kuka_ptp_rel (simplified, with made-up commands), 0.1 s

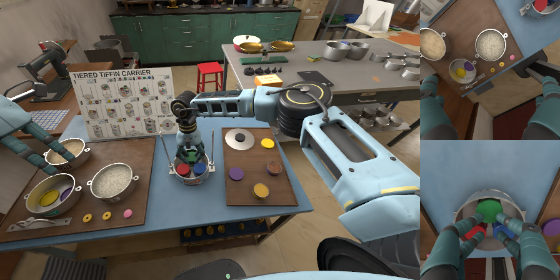R joints 91 14 -107 71 -75 78 -26, 504 -44 73, -15 3 -99, -19 -98 0, 19, tips 19 -17 131, 19 18 131, -19 19 131, -19 -18 131. L joints 104 63 -82 104 -78 109 -89, 444 291 293, 0 0 -100, -68 -73 0, 112, tips 19 86 119, 19 -87 118, -19 -85 119, -19 86 119. Torso joints 664. Base. Head -15 48. Camera 130 -19 582, 64 -17 -75, -26 -97 0

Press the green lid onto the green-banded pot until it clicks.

R: PTP_REL {A1 -0.06, A2 -0.04, A3 -0.01, A4 -0.10, A5 -0.02, A6 -0.03, A7 -0.06}
R: GRIP(15.8)
R: SET_thumb({thumb_x 0.0, thumb_y -1.1, thumb_z -1.0})
R: SET_index({index_x 0.0, index_y 0.6, index_z -1.0})
R: SET_middle({middle_x 0.0, middle_y 0.6, middle_z -1.0})
